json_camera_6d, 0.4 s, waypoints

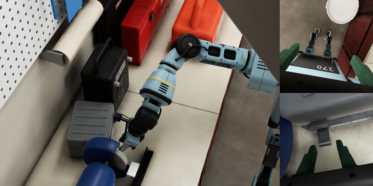R -72 206 1781, -46 55 69, 9 -75 66, 42. L 627 79 1475, 1 66 75, -95 -24 22, 110. Camera 1533, -1 -66 -75
{"right": {"position": [-0.072, 0.206, 1.781], "rotation": [-0.885, -0.362, -0.294, 0.089, -0.749, 0.657], "gripper": 0.042}, "left": {"position": [0.627, 0.079, 1.475], "rotation": [-0.327, 0.711, -0.622, -0.945, -0.240, 0.223], "gripper": 0.110}}

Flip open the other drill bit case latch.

{"right": {"position": [-0.070, 0.194, 1.771], "rotation": [-0.884, -0.364, -0.295, 0.089, -0.748, 0.658], "gripper": 0.042}, "left": {"position": [0.628, 0.078, 1.475], "rotation": [-0.327, 0.711, -0.623, -0.945, -0.240, 0.222], "gripper": 0.110}}
